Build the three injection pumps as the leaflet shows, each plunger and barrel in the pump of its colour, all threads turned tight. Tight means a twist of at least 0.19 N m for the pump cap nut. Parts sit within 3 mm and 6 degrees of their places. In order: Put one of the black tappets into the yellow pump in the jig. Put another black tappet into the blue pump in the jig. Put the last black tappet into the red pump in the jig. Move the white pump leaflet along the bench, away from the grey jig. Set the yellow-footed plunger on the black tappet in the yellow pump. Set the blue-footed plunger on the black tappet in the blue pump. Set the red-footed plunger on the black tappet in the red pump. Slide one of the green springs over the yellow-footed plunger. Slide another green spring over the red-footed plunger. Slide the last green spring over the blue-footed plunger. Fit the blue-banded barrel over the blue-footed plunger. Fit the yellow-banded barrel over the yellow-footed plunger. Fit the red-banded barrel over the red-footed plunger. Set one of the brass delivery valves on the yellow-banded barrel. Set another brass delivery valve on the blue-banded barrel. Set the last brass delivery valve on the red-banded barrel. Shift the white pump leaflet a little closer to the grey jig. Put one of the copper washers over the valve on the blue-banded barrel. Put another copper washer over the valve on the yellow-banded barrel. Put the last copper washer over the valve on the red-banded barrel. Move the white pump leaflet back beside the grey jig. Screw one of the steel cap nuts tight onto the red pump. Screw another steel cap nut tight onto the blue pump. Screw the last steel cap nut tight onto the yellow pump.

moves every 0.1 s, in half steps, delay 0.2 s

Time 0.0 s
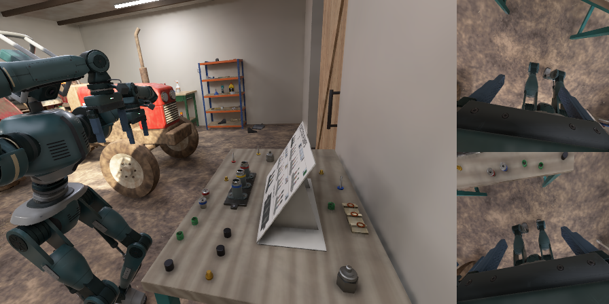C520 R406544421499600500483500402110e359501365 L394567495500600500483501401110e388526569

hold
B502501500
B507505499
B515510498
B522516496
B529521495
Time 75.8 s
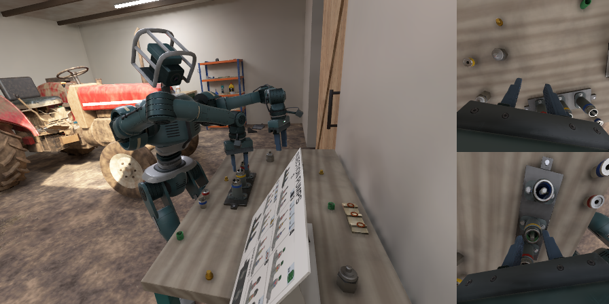C520 R504602462500600500402500483045e448523418 L554586468511599491439500421045e551538546

R450474437 L545514400490496486500
R439484421e423480446 L543518401489496484500
R434492417 L544520403488494485500
R434498417 L544524405488494487500
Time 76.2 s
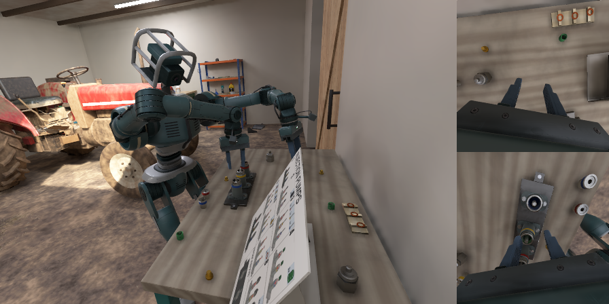C520 R497595453500600500402500483045e436519410 L564588447521597485441500419045e548538529

R434502417 L546530404489496484500
R435506416 L543538407489496484500
R435508416e412510466 L540546412489494484500
R434510417e412508474 L536560426489494484500
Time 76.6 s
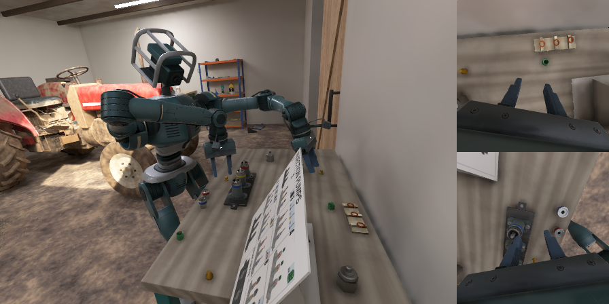C520 R481595432501600500402501483045e417520399 L575595424533592479445500416045e541543510

R435512416 L528570443492496486500
R436516418 L518564468493498489500
R435520416498500501500 L507548488
R434524419 L504526499
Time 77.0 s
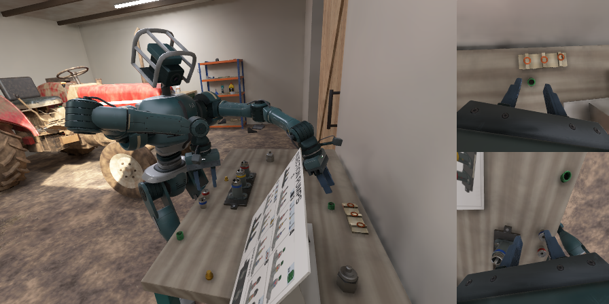C520 R467598415501600501402501483045e398524394 L580608412542587475448500415045e532552497

R437530422 L500508500499500498500
R443542427e440526500
R451550437
R470550460
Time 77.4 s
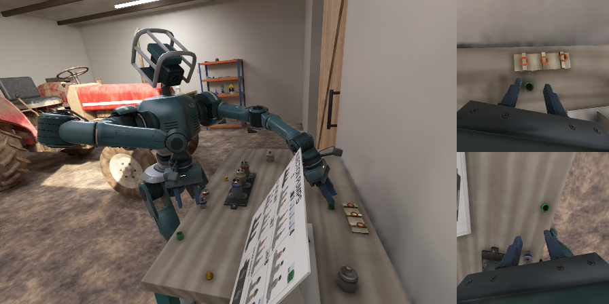C520 R456603400501600500402501482045e382531393 L580612412543587474448500415045e532554497

R488544485
R497526497
hold
hold
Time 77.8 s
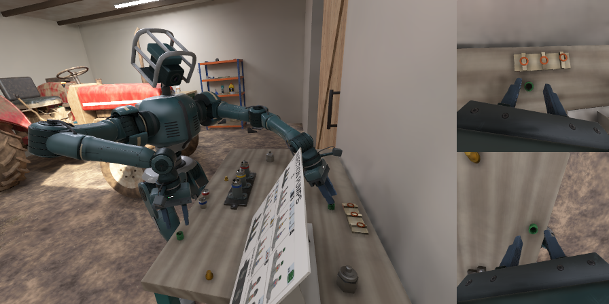C520 R450613393500600500402500482045e379535392 L581612412543587474448500414045e532554497

hold
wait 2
R502500499
hold
hold
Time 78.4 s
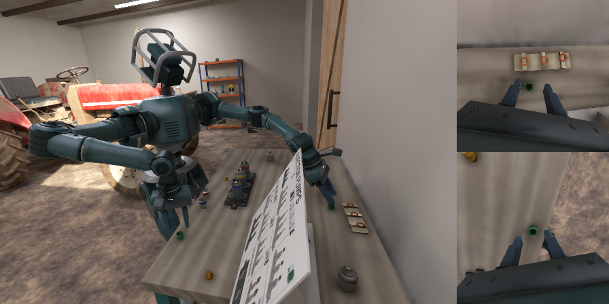C520 R450614393500600500402500482045e379534392 L581612412543587474448500414045e532554497

hold
L503510503
L505520505500498500500
L505526505
L503524503
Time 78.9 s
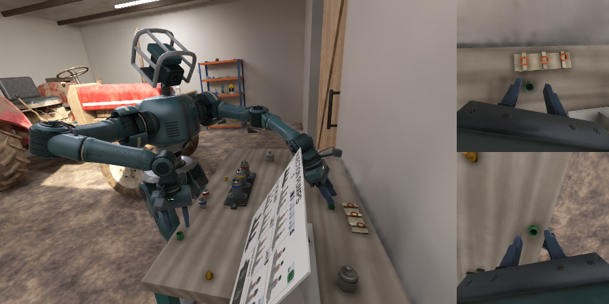C520 R450614393500600500402500482045e379535392 L581614413543587474449500414045e532555497

L502522501
L502518501
L500510500
hold
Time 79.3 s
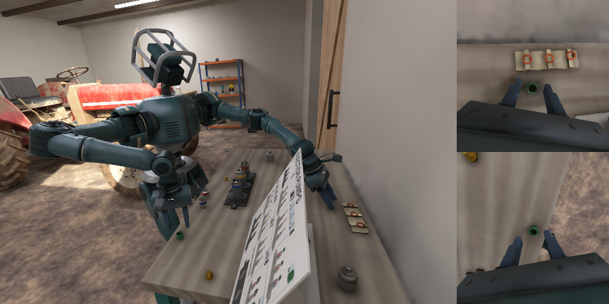C520 R450614393500600500402500482045e379535392 L582618413543587474449500414045e531558496

hold
L500500500500500500472
hold
hold
hold
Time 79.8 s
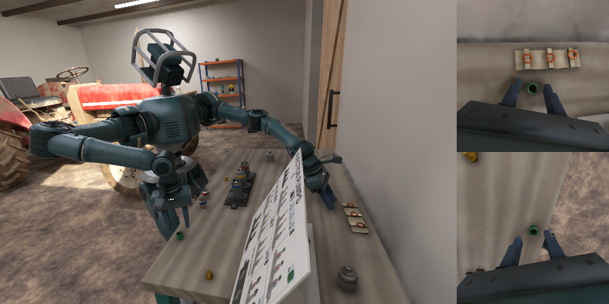C520 R450614393500600500402500482045e379535392 L582619413543587475449500414037e531558496

hold
hold
L500498500
L498480501
L497458503500498500500
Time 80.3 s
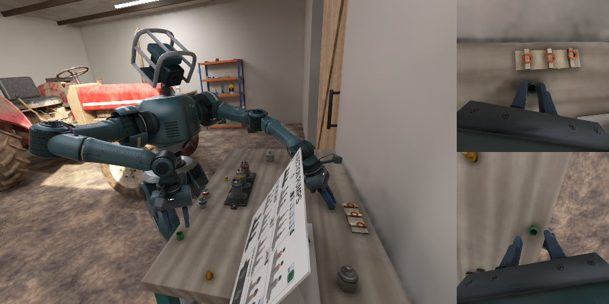C520 R450614393500600500402500482045e379535392 L582619413543587475449500414021e531558496

L486434516501494502500
L467422532501492502500
L452424551500490500500
L439434564500490500500
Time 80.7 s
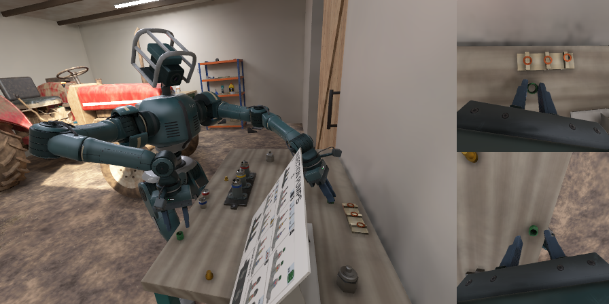C520 R450614393500600500402500482045e379535392 L580608415544587476451500413021e537550502

L432448570501490502500
L427456574501490502500
L426466576502490501500
L424472577502488501500
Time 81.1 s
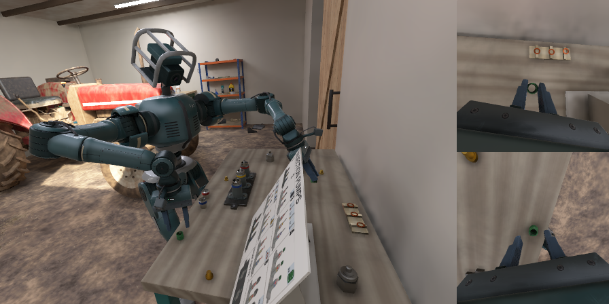C520 R450614393500600500402500482045e379535392 L564594430546586479458499409021e545540517

L422476577501488502500
L422478577501490502500
L422482579502490501500
L422486579502488501500
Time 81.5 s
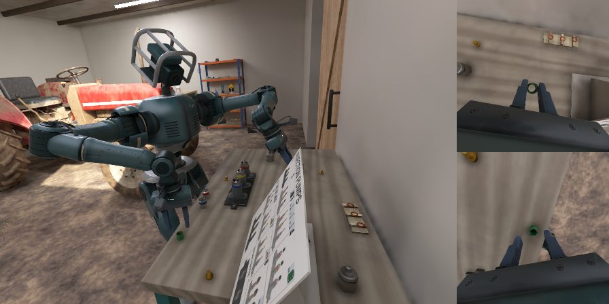C520 R450614393500600500402500482045e379535392 L550589444547586482465499406021e547535528

L422490579501488502500e502482524
L420494580501490502500e501482518
L420496580502490501500
L422500579502488501500
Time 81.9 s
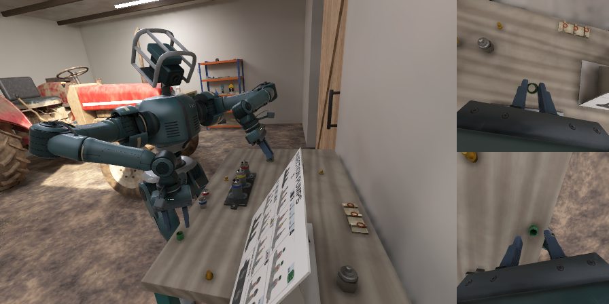C520 R450614393500600500402500482045e379534392 L533586461548586485472499404021e548531533

L424508577502488501500e495488489
L428516572502490499500e488468480
L451526549e490480478
L475534523501496502500e495502483
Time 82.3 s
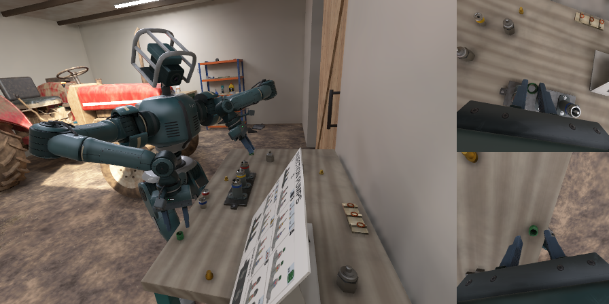C520 R450614393500600500402500482045e379535392 L515587479549586490480500402021e547527531

L490526509
hold
hold
hold
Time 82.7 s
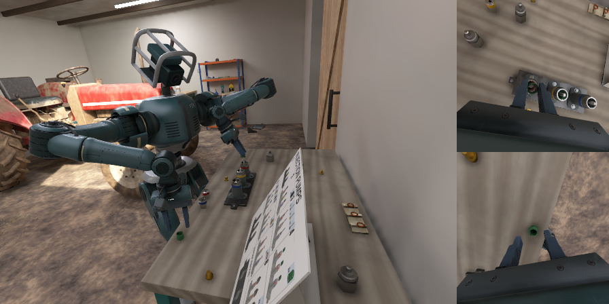C520 R450614393500600500402500482045e379535392 L512592482549587490482500402021e546528529

L502502499
L502506499
L504508499
L505510496
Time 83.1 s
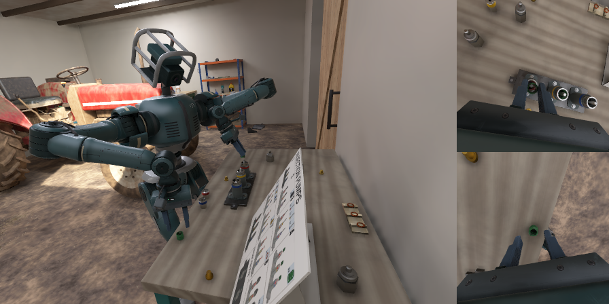C520 R450614393500600500402500482045e379535392 L512592482549587490482500402021e546528529

L505510496
L504510499
L502510499
L502512499
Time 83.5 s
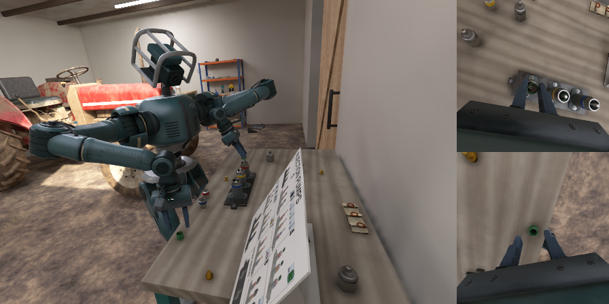C520 R450614393500600500402500482045e379535392 L513594482549587491482500402021e547530529

L500512500
L500512500
L500510500
L500510500
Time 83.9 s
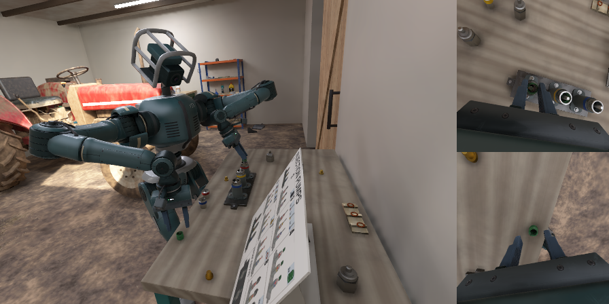C520 R450614393500600500402500482045e379535392 L513597482549587491482500402021e547531528

L498512501
L498512501
L500510500
L500506500
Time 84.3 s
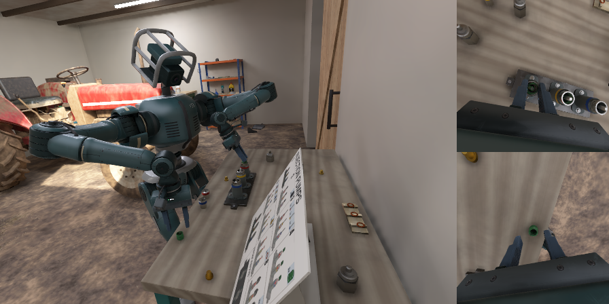C520 R450614393500600500402500482045e379535392 L513599482549587490482500402021e547533528

hold
hold
R500510500
R498520501
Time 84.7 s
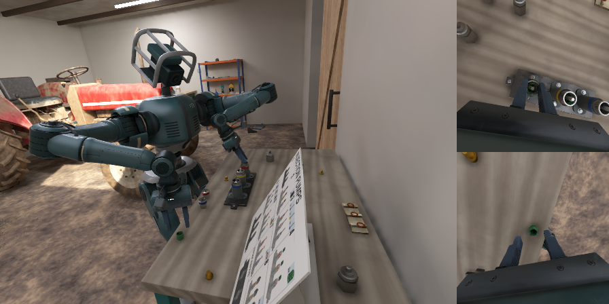C520 R450614393500600500402500482045e379535392 L513600482549587490482500402021e547533527

R498524501
R498522501
R500520500
R500518500
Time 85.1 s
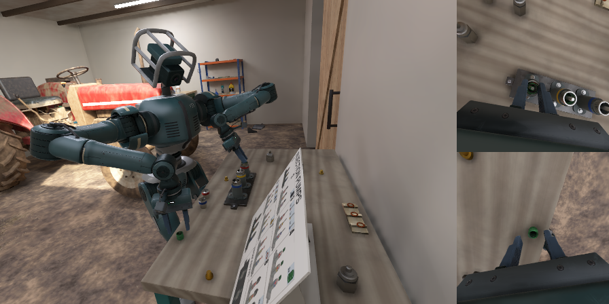C520 R450618393500600500402500482045e380536392 L513600482549587490481500402021e547533527

R500512500
hold
hold
R500498500500500500473 L500500500500500500513
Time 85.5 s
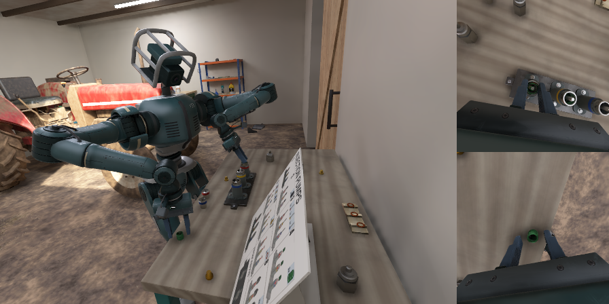C520 R450621393500600500402500483045e381537392 L513600482549587490482500402021e547533527

hold
R500500500
hold
hold
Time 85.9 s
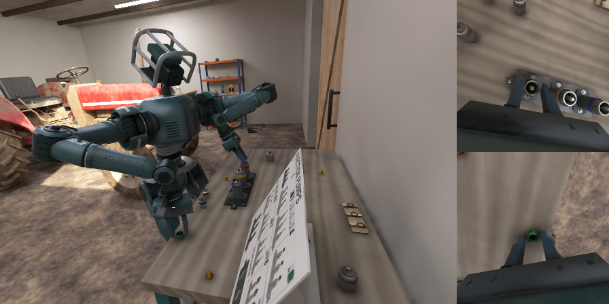C520 R450621393500600500402500483024e381537392 L513600482549587490482500402034e547533527

hold
R500498500 L502498499500500500518
R500482500501500502496 L504482501501500502500
R503460503 L512466505501500504500
R512434513500500500500 L539466520502500508500
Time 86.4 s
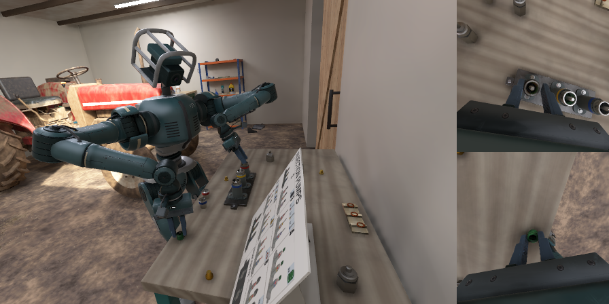C520 R450619393500600500402500483022e381537392 L514599482549587491482500402048e547532529

R523418525 L569474533504500514500
R540418541 L590486542503500518500
R554430554 L595494544503500518500
R563442564 L596500546505500517500
